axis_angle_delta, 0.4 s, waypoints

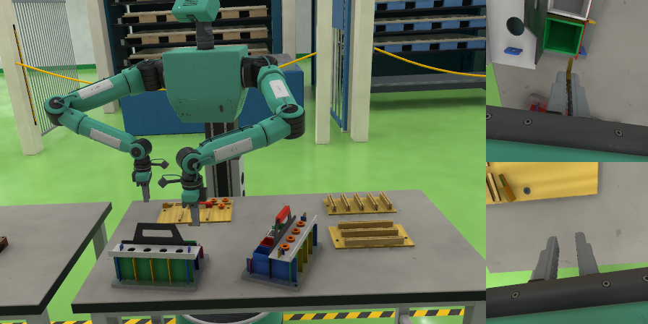R 360 -210 99, 1 -1 -100, 96 26 0, 22. L 662 96 168, -1 0 -100, -100 -7 1, 4. Base. Camera 1844 514 815, -92 -20 -34, -19 98 -5

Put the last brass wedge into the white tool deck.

right position: -7.6 2.7 -2.3; rotation: 0.01 -0.01 1.00 7.5
left position: 7.2 3.2 -2.1; rotation: -0.36 -0.36 -0.86 0.7; gripper: 0.0
base: 0.0 0.0 0.0
